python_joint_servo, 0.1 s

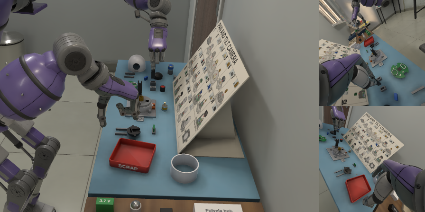R joints 73 50 -20 108 68 -88 -2, 536 -246 153, 0 0 -100, 82 57 -1, 46, tips 15 5 124, 15 88 125, 7 44 74, -10 40 66. L joints 123 55 -101 89 122 -56 -58, 540 195 87, 1 0 -100, -19 98 0, 0, tips 15 -39 125, 16 -54 126, 7 -44 65, -10 -42 57. Torso joints 351. Base. Camera 721 -887 633, -11 83 -55, 98 17 6
right.servo_j([1.283, 0.871, -0.342, 1.885, 1.194, -1.528, -0.036])
right.gripper.move(0.046)
right.move_thumb(0.015, 0.005, 0.124)
right.move_index(0.015, 0.088, 0.125)
right.move_middle(0.007, 0.044, 0.074)
right.move_ring(-0.010, 0.040, 0.066)
left.servo_j([2.151, 0.963, -1.769, 1.554, 2.125, -0.976, -1.007])
left.gripper.move(0.000)
left.move_thumb(0.015, -0.039, 0.125)
left.move_index(0.016, -0.054, 0.126)
left.move_middle(0.007, -0.044, 0.065)
left.move_ring(-0.010, -0.042, 0.057)
torso.move(0.351)
base.move(0.000, 0.000, 0.000)

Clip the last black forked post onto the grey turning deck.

right.servo_j([1.285, 0.871, -0.341, 1.885, 1.195, -1.530, -0.036])
right.move_index(0.015, 0.089, 0.125)
left.servo_j([2.221, 0.905, -1.756, 1.607, 2.104, -0.992, -0.865])
left.move_thumb(0.016, -0.046, 0.122)
left.move_index(0.017, -0.047, 0.123)
left.move_middle(0.007, -0.045, 0.065)
left.move_ring(-0.010, -0.041, 0.058)
torso.move(0.350)
